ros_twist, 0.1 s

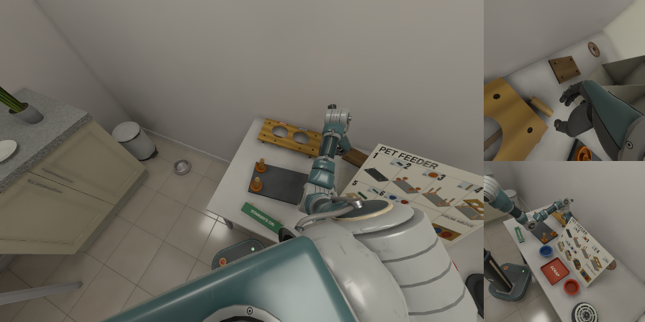R 375 -574 76, 3 17 -99, -46 -87 -16, 37, tips 15 21 125, 24 73 125, 7 73 126, -10 40 66, -22 39 59. Base. Camera 116 -29 725, 47 -17 -86, -35 -94 0

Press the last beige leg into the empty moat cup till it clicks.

twist: {linear: {x: 0.009, y: -0.012, z: -0.096}, angular: {x: 0.01, y: -0.14, z: -0.21}}
gripper: {position: 0.037}
thumb: {thumb_x: 0.000, thumb_y: 0.000, thumb_z: 0.000}
index: {index_x: 0.000, index_y: 0.000, index_z: 0.000}
middle: {middle_x: 0.000, middle_y: 0.000, middle_z: 0.000}
ring: {ring_x: 0.000, ring_y: 0.000, ring_z: 0.000}
little: {little_x: 0.000, little_y: 0.000, little_z: 0.000}
cmd_vel: {linear: {x: 0.000, y: 0.000}, angular: {z: 0.00}}
